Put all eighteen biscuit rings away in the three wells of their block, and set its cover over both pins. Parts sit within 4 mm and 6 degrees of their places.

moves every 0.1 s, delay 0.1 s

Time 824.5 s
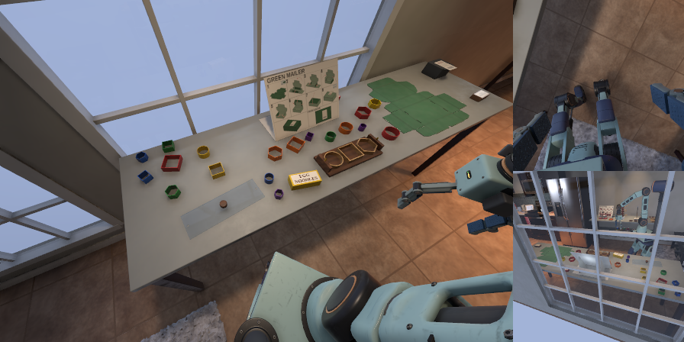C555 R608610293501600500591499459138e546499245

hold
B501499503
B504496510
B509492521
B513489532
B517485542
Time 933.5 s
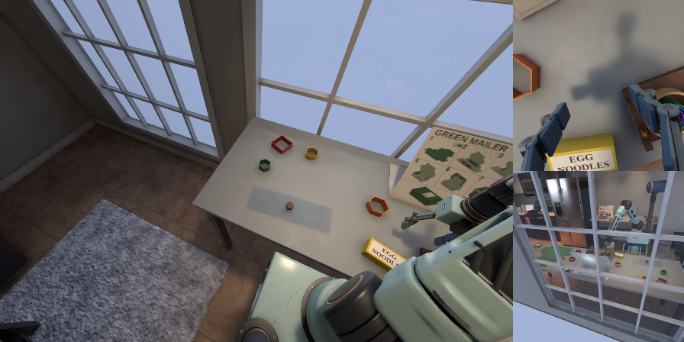C555 R636660304501600499584499446091e588520279

R463500540501503501500
R462500539501503501500
R461500541500503500500
R462500540500503500500
R463500540500503500500
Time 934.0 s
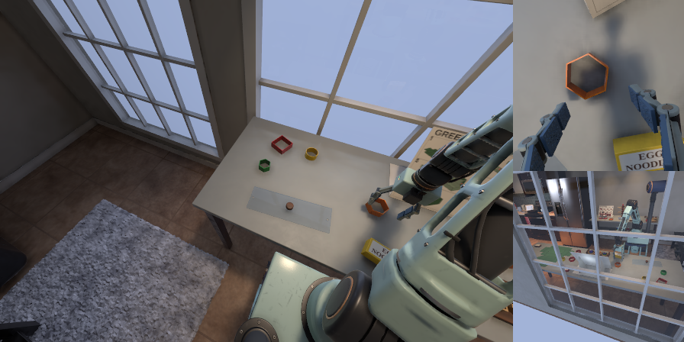C555 R614660326500600500581499441091e576519290

R463500540500503501500
R461500541500503501500
R461500541
R462500540501502500500
R462500540501503500500
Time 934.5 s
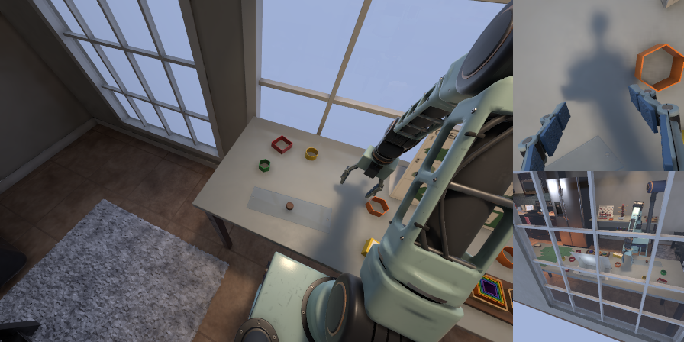C555 R594660348500600499578500437091e564522301

R462500540500503500500
R463500540500503500500e475512519
R462500542501503500500
R462500541501503501500
R463500540501503501500
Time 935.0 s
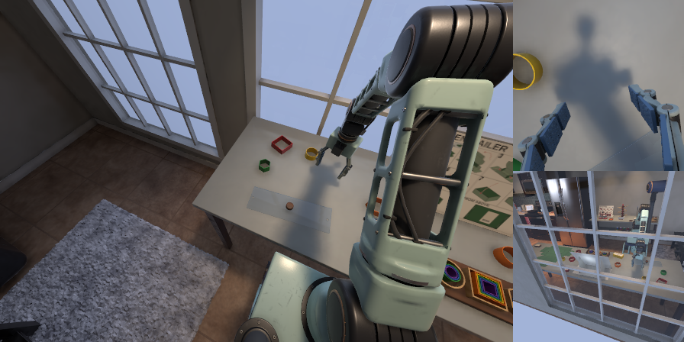C555 R572660370500600500574500433091e551530311

R462500541500503500500
R462500540500503500500
R462501540501503500500
R463501540501502500500
R461500542501502500500
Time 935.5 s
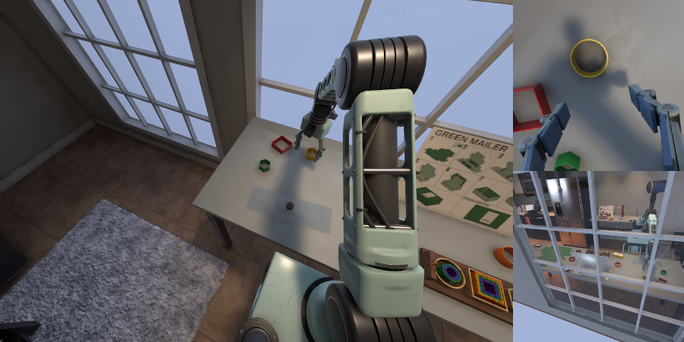C555 R551660392500600499570499429091e539543321

R464501539501503501500
R467502536501503501500
R474504529501503500500
R481506520501502500500
R490505512
